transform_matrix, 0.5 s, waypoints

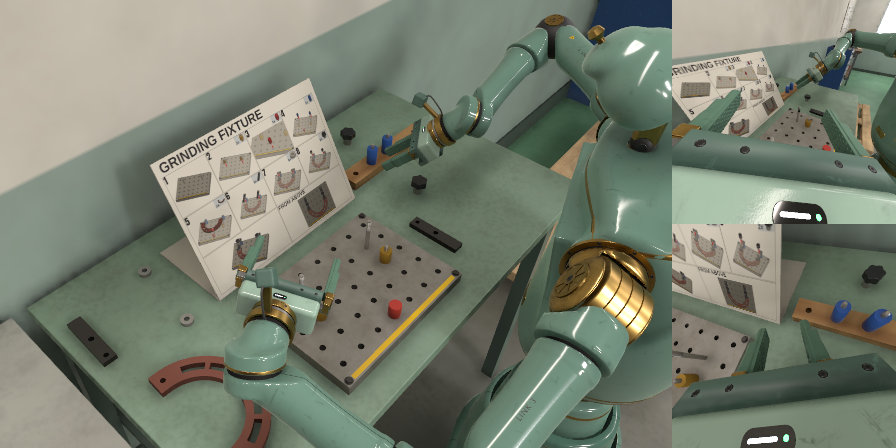R 523 -183 122, 73 19 -65, 26 -97 0, 43. L 494 309 283, 23 -97 -7, -96 -22 -16, 110. Base. Camera 192 858 960, 29 -66 -70, -90 -43 3
right matrix: 0.628 0.255 0.735 0.523 0.168 -0.967 0.193 -0.183 0.760 0.002 -0.650 0.122; gripper: 0.043
left matrix: -0.142 -0.962 0.233 0.494 -0.105 -0.219 -0.970 0.309 0.984 -0.162 -0.070 0.283; gripper: 0.110
base: 0.000 0.000 0.000

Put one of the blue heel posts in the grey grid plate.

right matrix: 0.647 -0.061 0.760 0.584 -0.038 -0.998 -0.048 -0.328 0.761 0.002 -0.648 0.097
base: 0.000 0.000 -0.001
